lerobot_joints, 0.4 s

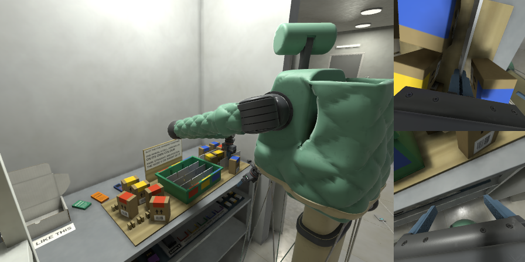R joints -32 11 -27 135 -22 -71 28, 382 -99 37, 57 0 -82, 0 -100 0, 110. L joints 72 9 -103 94 70 -76 7, 631 -189 95, 0 0 -100, -99 -13 0, 3. Torso joints 863. Base. Camera -340 812 769, 78 -55 -31, -58 -81 -1
{"right_j1.pos": -31.5, "right_j2.pos": 11.0, "right_j3.pos": -27.0, "right_j4.pos": 135.1, "right_j5.pos": -21.8, "right_j6.pos": -70.8, "right_j7.pos": 28.5, "right_grip.pos": 100, "left_j1.pos": 72.1, "left_j2.pos": 9.2, "left_j3.pos": -102.9, "left_j4.pos": 93.9, "left_j5.pos": 70.2, "left_j6.pos": -76.2, "left_j7.pos": 6.7, "left_grip.pos": 3, "t1.pos": 863.1, "forward.pos": 0.0, "left.pos": 0.0, "turn_left.pos": 0.0}

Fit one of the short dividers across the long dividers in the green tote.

{"right_j1.pos": -31.5, "right_j2.pos": 11.0, "right_j3.pos": -27.0, "right_j4.pos": 135.1, "right_j5.pos": -21.8, "right_j6.pos": -70.9, "right_j7.pos": 28.5, "right_grip.pos": 100, "left_j1.pos": 77.7, "left_j2.pos": 11.3, "left_j3.pos": -99.8, "left_j4.pos": 99.9, "left_j5.pos": 75.3, "left_j6.pos": -80.5, "left_j7.pos": 9.0, "left_grip.pos": 0, "t1.pos": 862.9, "forward.pos": 0.0, "left.pos": 0.0, "turn_left.pos": 0.0}
